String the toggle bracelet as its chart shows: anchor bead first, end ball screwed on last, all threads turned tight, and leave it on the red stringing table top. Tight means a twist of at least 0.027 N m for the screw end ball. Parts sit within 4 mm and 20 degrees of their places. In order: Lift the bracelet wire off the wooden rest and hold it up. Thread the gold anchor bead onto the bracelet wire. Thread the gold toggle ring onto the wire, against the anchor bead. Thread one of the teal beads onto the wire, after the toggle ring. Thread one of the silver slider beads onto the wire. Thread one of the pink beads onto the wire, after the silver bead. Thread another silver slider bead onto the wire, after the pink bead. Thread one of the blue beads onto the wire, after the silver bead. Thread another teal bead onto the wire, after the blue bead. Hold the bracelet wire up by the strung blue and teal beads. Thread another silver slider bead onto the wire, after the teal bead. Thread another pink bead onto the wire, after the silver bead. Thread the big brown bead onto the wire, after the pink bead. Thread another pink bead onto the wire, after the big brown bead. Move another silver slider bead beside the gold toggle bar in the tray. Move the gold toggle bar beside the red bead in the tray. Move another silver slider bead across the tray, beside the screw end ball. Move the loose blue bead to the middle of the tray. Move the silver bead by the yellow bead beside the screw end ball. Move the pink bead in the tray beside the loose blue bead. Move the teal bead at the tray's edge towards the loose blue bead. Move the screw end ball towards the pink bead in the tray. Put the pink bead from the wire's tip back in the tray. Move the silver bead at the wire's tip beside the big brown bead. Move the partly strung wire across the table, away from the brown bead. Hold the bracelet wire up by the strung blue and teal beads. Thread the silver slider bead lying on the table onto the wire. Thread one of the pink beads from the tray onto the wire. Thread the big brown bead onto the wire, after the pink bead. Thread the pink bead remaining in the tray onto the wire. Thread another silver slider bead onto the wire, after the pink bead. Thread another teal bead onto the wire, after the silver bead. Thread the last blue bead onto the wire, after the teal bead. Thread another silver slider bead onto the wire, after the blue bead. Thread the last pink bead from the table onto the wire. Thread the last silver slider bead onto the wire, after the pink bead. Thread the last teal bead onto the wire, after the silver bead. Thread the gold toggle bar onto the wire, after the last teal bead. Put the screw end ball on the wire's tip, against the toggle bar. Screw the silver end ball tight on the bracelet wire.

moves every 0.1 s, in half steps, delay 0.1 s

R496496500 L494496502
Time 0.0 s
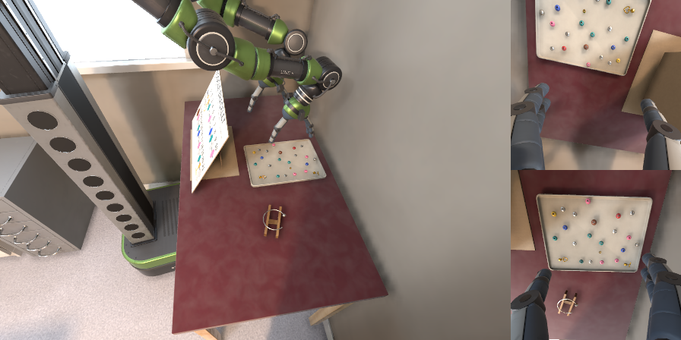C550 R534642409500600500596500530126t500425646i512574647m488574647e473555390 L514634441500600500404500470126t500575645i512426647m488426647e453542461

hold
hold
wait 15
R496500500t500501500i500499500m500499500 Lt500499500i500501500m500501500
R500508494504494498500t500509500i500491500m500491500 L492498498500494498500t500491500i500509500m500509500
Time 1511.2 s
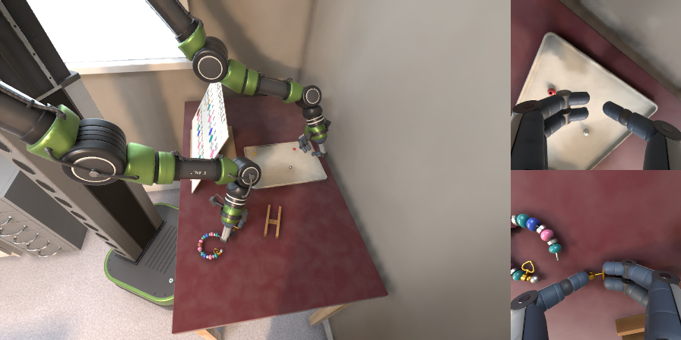C550 R486683337499600497543503590017t500483629i512517630m488517630e422586331 L558672417500600500563500423017t500518629i512484630m488484630e467583424

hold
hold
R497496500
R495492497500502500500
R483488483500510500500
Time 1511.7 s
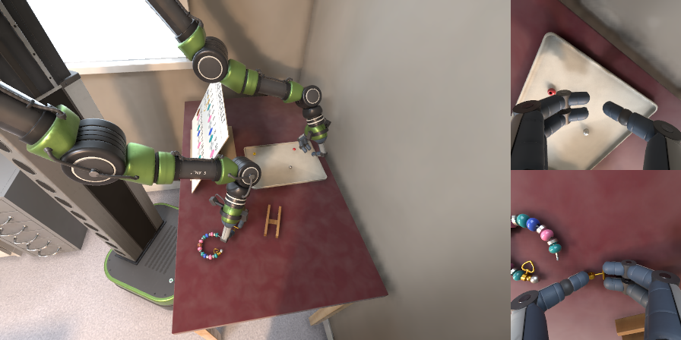C550 R486683337499600497543503590017t500483629i512517631m488517631e422586331 L558672417500600500563500423017t500518629i512484630m488484630e467583424

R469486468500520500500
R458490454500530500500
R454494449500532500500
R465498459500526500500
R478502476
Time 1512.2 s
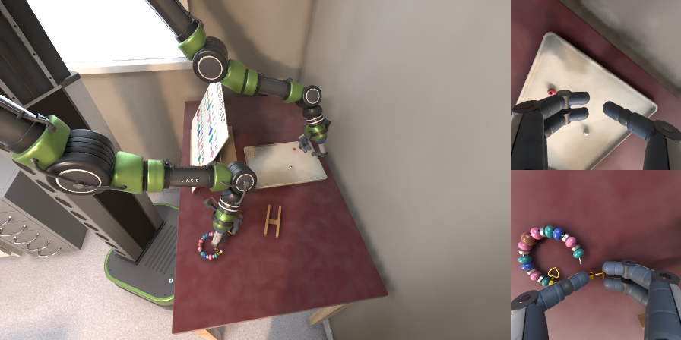C550 R480681330498600497556503583017t500483629i512517631m488517631e416589327 L558672417500600500563500423017t500518629i512484630m488484630e467583424

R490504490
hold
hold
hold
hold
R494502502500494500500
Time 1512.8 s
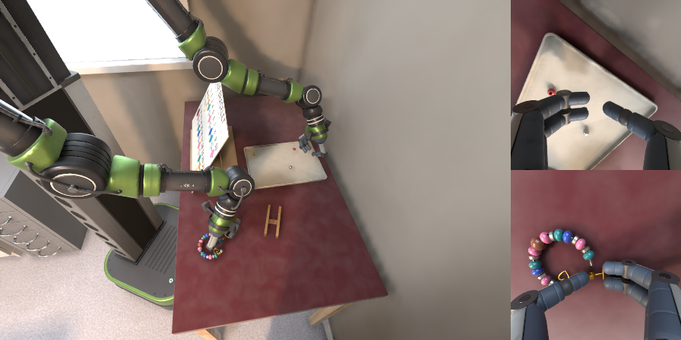C550 R479682329498600497560504580017t500483629i512517631m488517631e414590325 L558672417500600500563500423017t500518629i512484630m488484630e467583424

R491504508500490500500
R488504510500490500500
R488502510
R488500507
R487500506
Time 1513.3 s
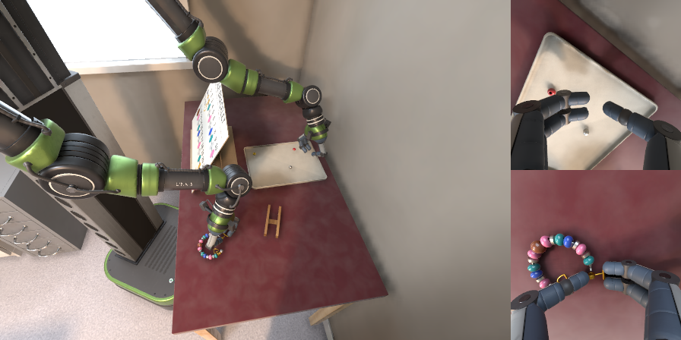C550 R477682330498600497556504583017t500483629i512517631m488517631e412591326 L558672417500600500563500423017t500518629i512484630m488484630e467583424

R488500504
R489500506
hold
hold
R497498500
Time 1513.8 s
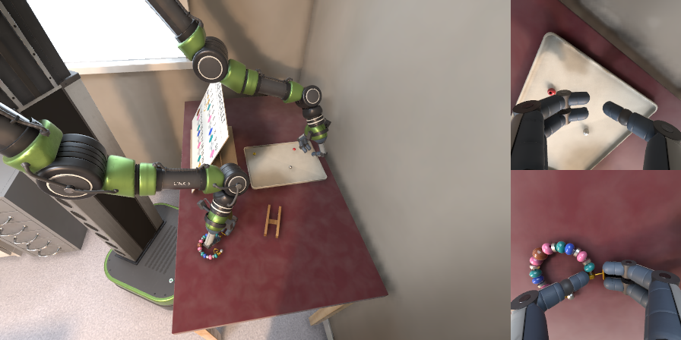C550 R476683331498600497556504583017t500483629i512517631m488517631e411592326 L558672417500600500563500423017t500518629i512484630m488484630e467583424

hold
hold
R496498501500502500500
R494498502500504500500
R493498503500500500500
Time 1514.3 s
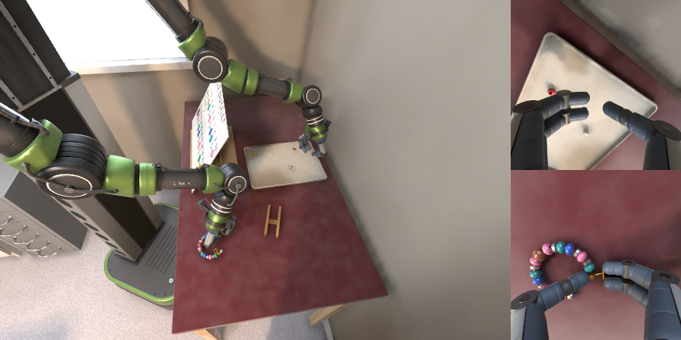C550 R476683331498600497556504583017t500483629i512517631m488517631e411592326 L558672417500600500563500423017t500518629i512484630m488484630e467583424

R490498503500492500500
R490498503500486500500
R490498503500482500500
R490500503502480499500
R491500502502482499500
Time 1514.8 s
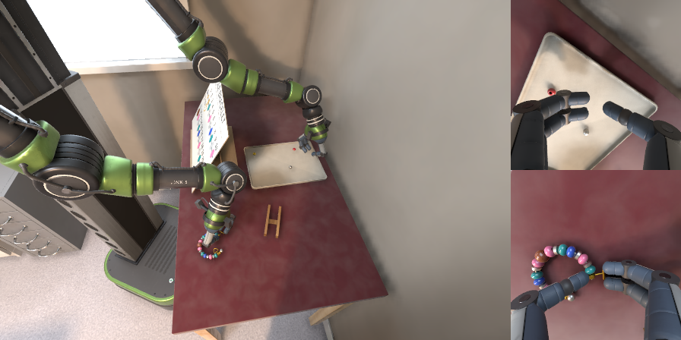C550 R474682332498600497551504586017t500483629i512517631m488517631e409592326 L558672417500600500563500423017t500518629i512484630m488484630e467583424

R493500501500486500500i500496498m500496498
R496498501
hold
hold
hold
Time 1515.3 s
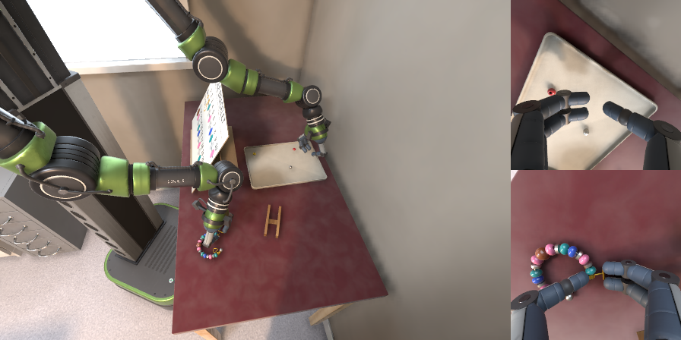C550 R474683332498600497544504590017t500483629i512517631m488517631e407593326 L558672417500600500563500423017t500518629i512484630m488484630e467583424

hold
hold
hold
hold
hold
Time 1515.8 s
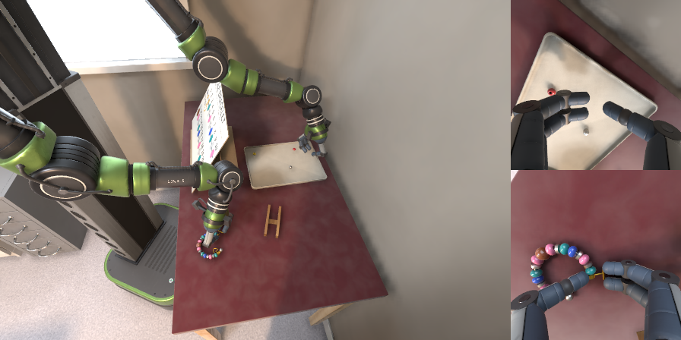C550 R474683332498600496544504590017t500483629i512517631m488517631e407593326 L558672417500600500563500423017t500518629i512484630m488484630e467583424

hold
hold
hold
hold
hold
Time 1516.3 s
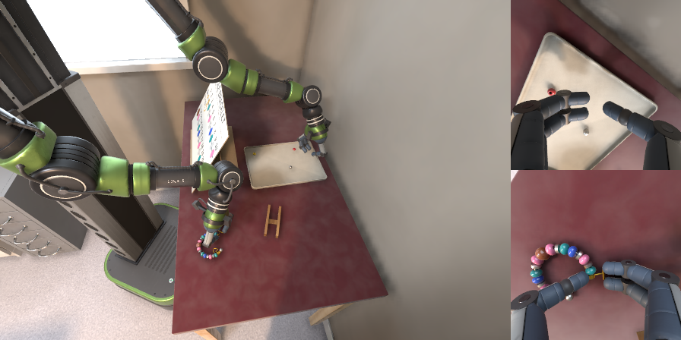C550 R474683332498600496544504590017t500483629i512517631m488517631e407593326 L558672417500600500563500423017t500518629i512484630m488484630e467583424

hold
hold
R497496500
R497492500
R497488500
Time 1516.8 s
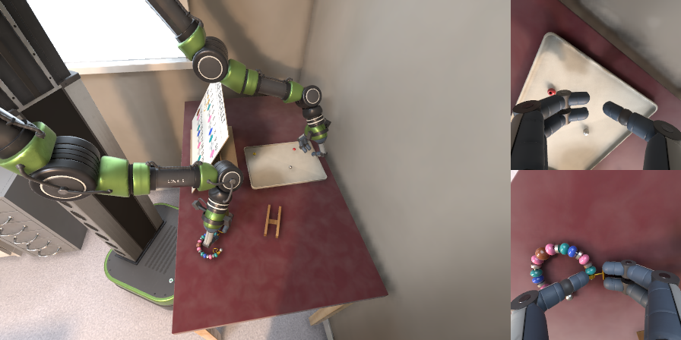C550 R474682332498600496544504590017t500483629i512517631m488517631e407593326 L558672417500600500563500423017t500518629i512484630m488484630e467583424

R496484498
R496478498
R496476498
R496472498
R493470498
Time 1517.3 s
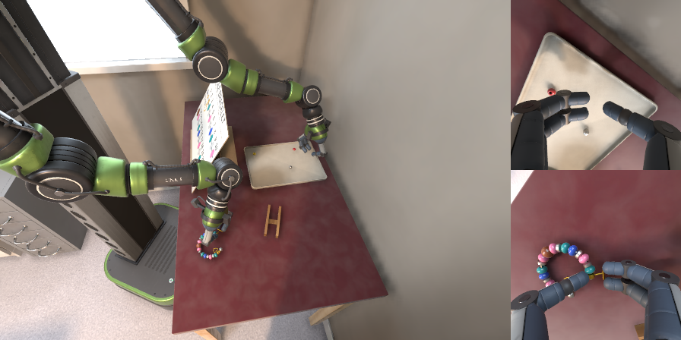C550 R473679332498600497544504590017t500483629i512517631m488517631e405594325 L558672417500600500563500423017t500518629i512484630m488484630e467583424

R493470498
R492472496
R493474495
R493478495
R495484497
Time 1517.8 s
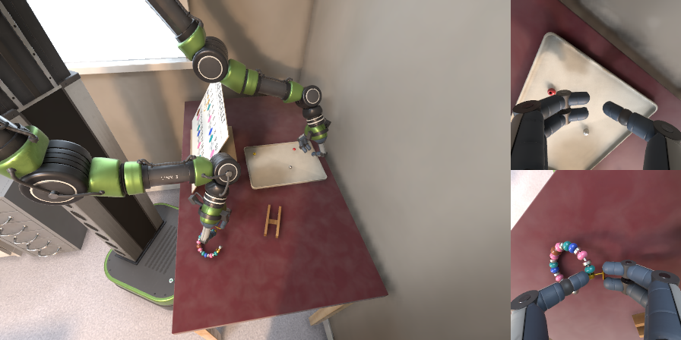C550 R472674332498600496544504590017t500483629i512517631m488517631e402594324 L558672417500600500563500423017t500518629i512484630m488484630e467583424

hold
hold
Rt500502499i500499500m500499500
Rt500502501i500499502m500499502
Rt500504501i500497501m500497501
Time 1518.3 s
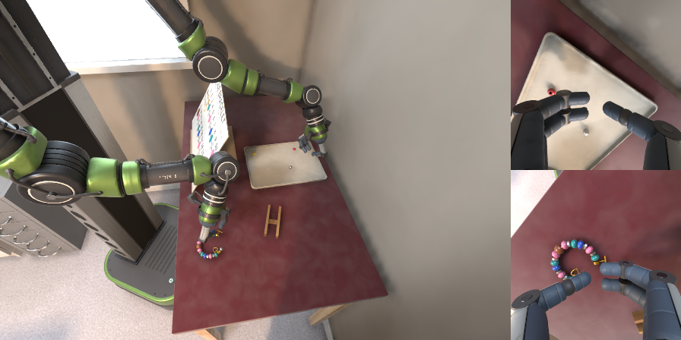C550 R472672332498600496544504590011t500486628i512513629m488513629e401595324 L558672417500600500563500423017t500518629i512484630m488484630e467583424

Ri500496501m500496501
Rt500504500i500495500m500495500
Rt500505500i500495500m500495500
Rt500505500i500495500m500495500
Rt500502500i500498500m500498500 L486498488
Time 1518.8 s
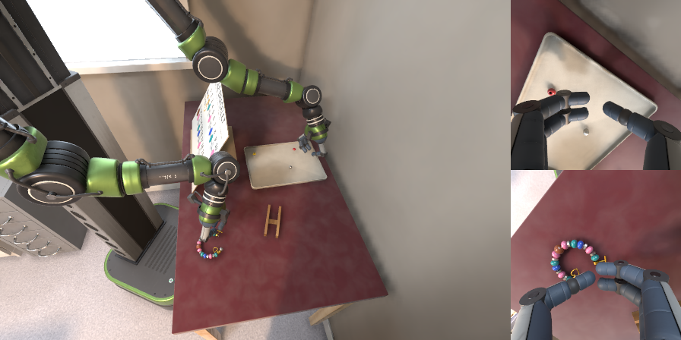C550 R472673332498600496544504590000t500492629i512508630m488508630e401595324 L558672417500600500563500423017t500518629i512484630m488484630e467583424

Rt500502499i500498499m500498499 L470500473500500503500
Rt500503498i500498499m500498499 L455502459501502504500
L448502452501502507500
Rt500502499 L443504448501502507500
L443504448501502507500
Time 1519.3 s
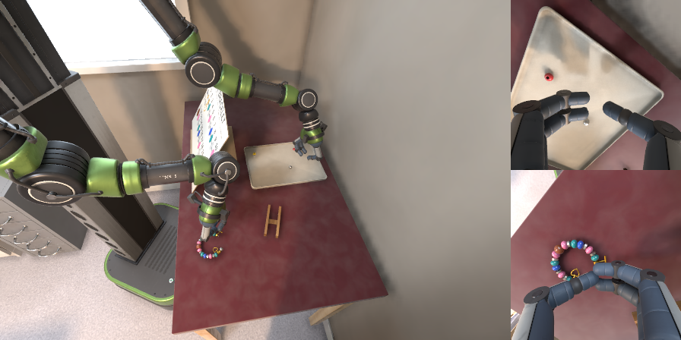C550 R472672332498600496544504590000t500495628i512505630m488505630e401595324 L552673411498600500563502422017t500518629i512484630m488484630e462586422

Rt500500501 L443504448501502507500
Rt500501500 L444504450501502507500
L455502459
Ri500499500 L470500475501500504500
L484500487
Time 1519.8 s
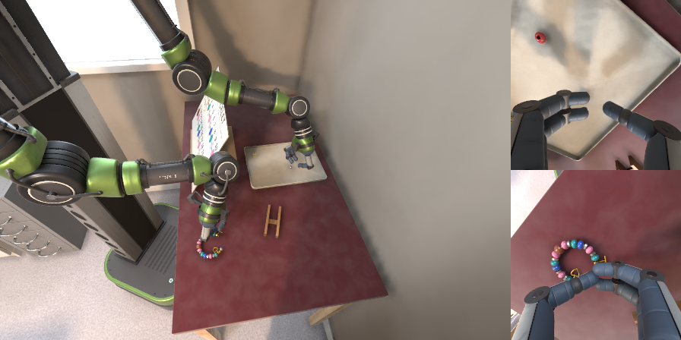C550 R472673332498600496544504590000t500495629i512505630m488505630e401595324 L542674402493600501562505421017t500518629i512484630m488484630e453590419

L493498495
hold
hold
L499514498
L499528496499500498500
L499534496
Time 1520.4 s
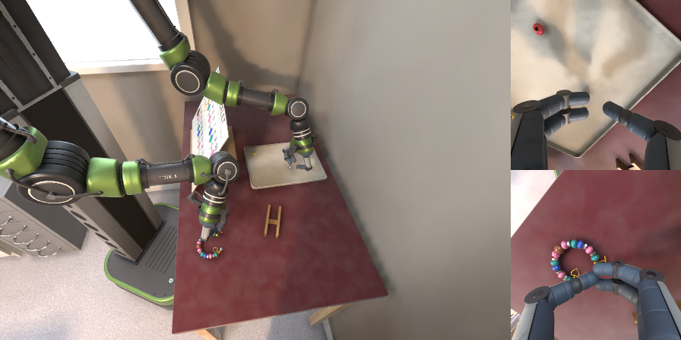C550 R472673332498600496544504590000t500495629i512505630m488505630e401595324 L541674401492600501562506422017t500518629i512484630m488484630e452591418

L500532497
L499524498
L499516498
L497508500
hold
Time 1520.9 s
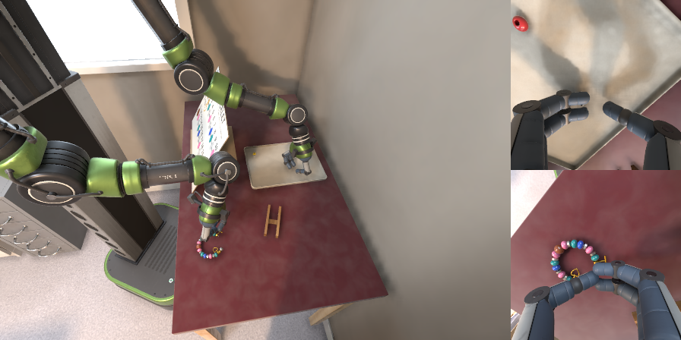C550 R472673332498600496544504590000t500495629i512505630m488505630e401595324 L541680401493600501562505422017t500518629i512484630m488484630e455589418

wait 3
L499500498
hold
L497502500
L497502500
L499502498
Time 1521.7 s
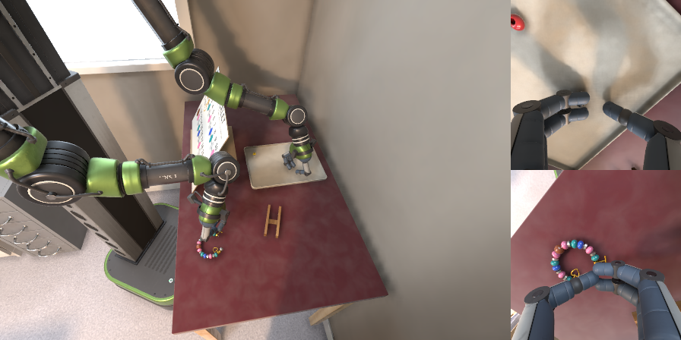C550 R472673332498600496544504590000t500495629i512505630m488505630e401595324 L542681401493600501562505422017t500518629i512484630m488484630e455589418

L499502496m500499501
L501502494
L502500493
L504500492i500499501
L504500492
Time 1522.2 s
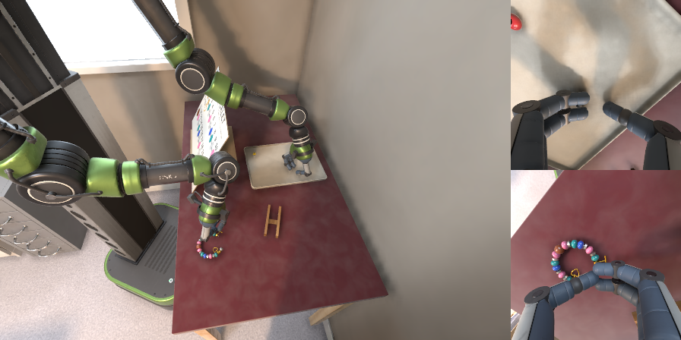C550 R472672332498600496544504590000t500495629i512505630m488505630e401595324 L542681400493600501562505422017t500518629i512484630m488484630e456589418

L504500492
L502500490
L502500490
L502500490
L504502492
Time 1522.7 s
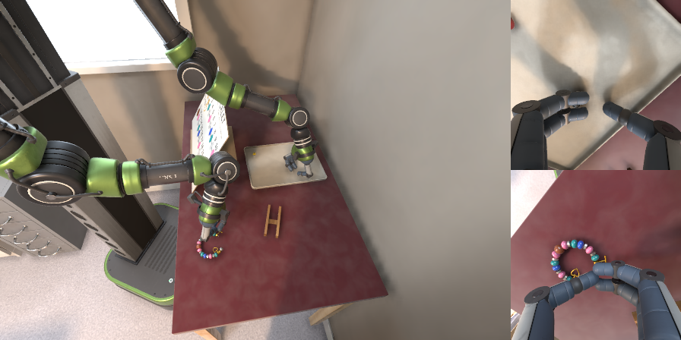C550 R472672332498600496544504590000t500495629i512505630m488505630e401595324 L543681399493600501562505422017t500518629i512483631m488483631e458588417

L502500493
hold
hold
hold
hold
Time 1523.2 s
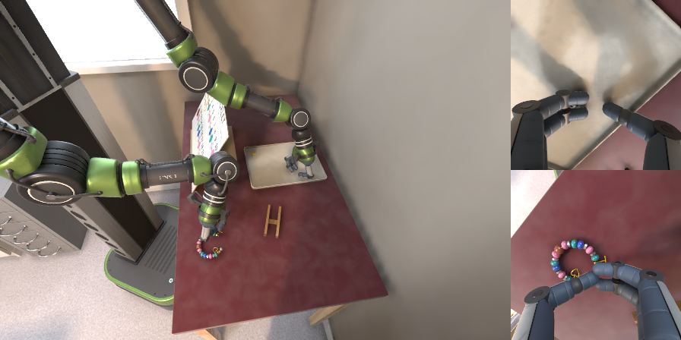C550 R472672332498600496544504590000t500495629i512505630m488505630e401595324 L544682398493600501562505422017t500517629i512483631m488483631e459588417

hold
L497498500497500497500t500501500i500501499
L497498500496500495500
L499500498493500495500
hold
L500500497
